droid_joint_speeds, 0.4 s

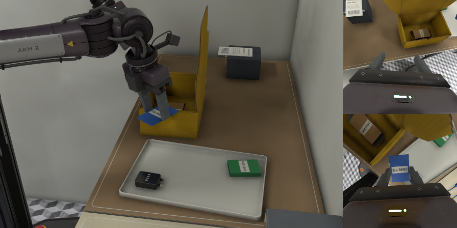R joints -22 4 -11 118 1 -84 -27, 372 -159 121, 19 5 -98, 60 -80 8, 53. L joints -44 -4 24 128 -56 -35 8, 322 212 158, 58 -33 -74, -50 -87 0, 83. Torso joints 945. Base. Camera 336 -977 593, 7 86 -51, 100 -9 -1

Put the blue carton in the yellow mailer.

[0.29, 0.21, -0.48, -0.16, -0.11, -0.05, 0.04, 0.54, 0.01, 0.00, 0.00, 0.00, 0.00, 0.00, 0.00, 0.25, 0.000, 0.000, 0.000, 0.000]
